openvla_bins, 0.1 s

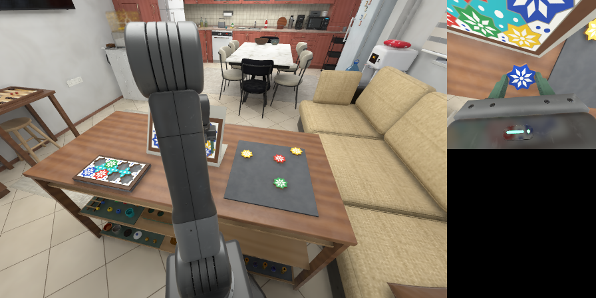R -86 8 775, 1 76 65, 99 -8 7, 58. Base. Camera 633, 0 -77 -64

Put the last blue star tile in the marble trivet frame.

110 130 127 128 128 128 111 128 128 128
